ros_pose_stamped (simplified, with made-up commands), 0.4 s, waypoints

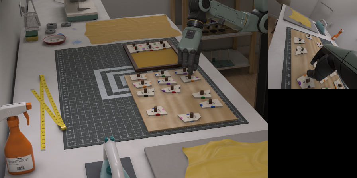R 514 -57 76, -1 -1 -100, 95 32 -1, 12, tips 20 34 149, 21 78 150, 8 52 90, -13 48 79. Base. Camera 1790 1010 795, -60 -67 -44, -73 68 -5
pose: {position: {x: 0.5137, y: -0.0567, z: 0.0756}, orientation: {x: -0.582, y: -0.813, z: 0.007, w: 0.002}}
gripper: {position: 0.0116}
thumb: {thumb_x: 0.0199, thumb_y: 0.0343, thumb_z: 0.1490}
index: {index_x: 0.0205, index_y: 0.0778, index_z: 0.1498}
middle: {middle_x: 0.0078, middle_y: 0.0523, middle_z: 0.0896}
ring: {ring_x: -0.0134, ring_y: 0.0481, ring_z: 0.0795}
base: {forward: 0.0000, left: 0.0000, turn_left: 0.000}

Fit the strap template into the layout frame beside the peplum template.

pose: {position: {x: 0.5687, y: 0.0326, z: 0.0671}, orientation: {x: -0.546, y: -0.838, z: -0.001, w: 0.000}}
thumb: {thumb_x: 0.0197, thumb_y: 0.0339, thumb_z: 0.1485}
index: {index_x: 0.0203, index_y: 0.0773, index_z: 0.1496}
middle: {middle_x: 0.0078, middle_y: 0.0524, middle_z: 0.0899}
ring: {ring_x: -0.0134, ring_y: 0.0481, ring_z: 0.0796}
base: {forward: 0.0001, left: 0.0000, turn_left: 0.000}
